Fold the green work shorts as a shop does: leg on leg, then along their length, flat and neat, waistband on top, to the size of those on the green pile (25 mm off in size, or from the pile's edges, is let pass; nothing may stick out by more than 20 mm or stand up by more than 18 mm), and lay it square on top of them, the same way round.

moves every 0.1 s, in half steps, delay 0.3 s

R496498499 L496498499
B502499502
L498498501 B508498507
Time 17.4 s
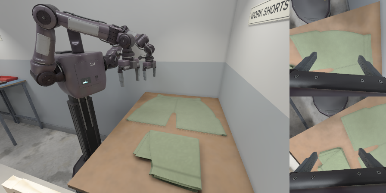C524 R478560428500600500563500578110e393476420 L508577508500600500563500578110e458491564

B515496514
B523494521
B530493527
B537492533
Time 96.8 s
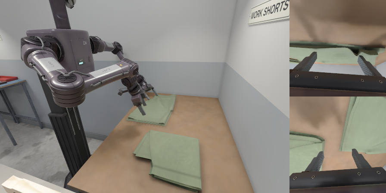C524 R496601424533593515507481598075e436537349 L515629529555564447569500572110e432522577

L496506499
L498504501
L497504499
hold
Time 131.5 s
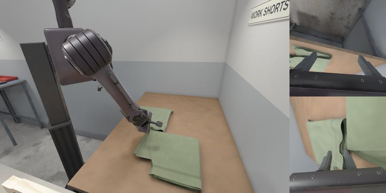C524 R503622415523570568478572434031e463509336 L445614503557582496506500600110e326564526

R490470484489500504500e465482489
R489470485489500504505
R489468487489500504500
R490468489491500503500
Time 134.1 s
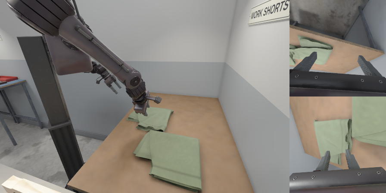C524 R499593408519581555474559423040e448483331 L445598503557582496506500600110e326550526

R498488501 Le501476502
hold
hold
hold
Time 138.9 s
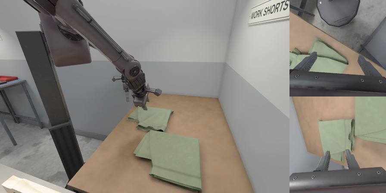C524 R499585408519581555474559423040e449474331 L464607479501599489487511599110e420523544

B501501498
B506507488
B514515473
B523524459
B530530447
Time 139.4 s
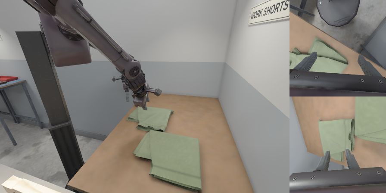C524 R499585408519581555474559423040e448474331 L464607479501599489488511599110e420523544

B535535439
B538538433
B539538431
B538536433
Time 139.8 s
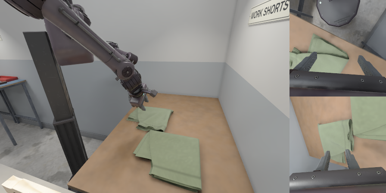C524 R497585408526581553465559427040e438474337 L471607482500599490499510599110e434523552

B534533440
B529529448
B522522460
B514514474
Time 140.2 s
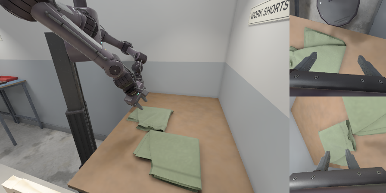C524 R495585409536581546450558436040e422474352 L485607487497599489520511597110e464523562

B505506489
hold
hold
hold
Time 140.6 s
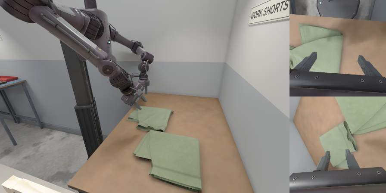C524 R494585409542581541442558443040e414474362 L494607488496599490533511594110e482523565

hold
hold
hold
hold
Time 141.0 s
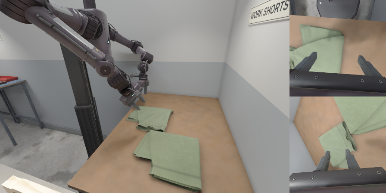C524 R492585408542581541442559443040e413474362 L493607487496599490533510594110e482523565

hold
hold
hold
R499500504
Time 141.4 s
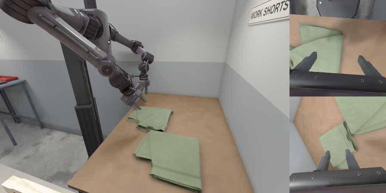C524 R494585409542581541442559443040e414474362 L494607488496599490533511594110e482523565

R501504508501498502500
R501508510501498504500
R502514512501498504500
R503520516502496506500
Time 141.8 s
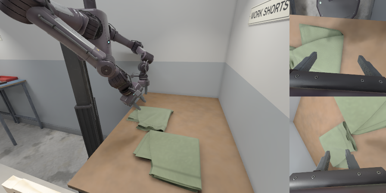C524 R493585409542581541442559443040e414474362 L494607488496599490533511594110e483523565

R505524521503494508500
R508528525501494510500
R510534528502492512500
R511536532502492512500
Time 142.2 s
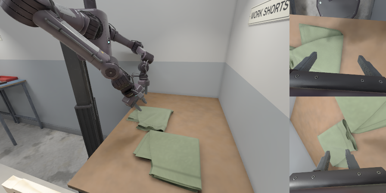C524 R494588411538582543442557443040e418477361 L494607488496599490533511594110e482523565

R512538536500490513500
R513538540499488515500
R516540541497488516500
R517540545496488514500e582542517
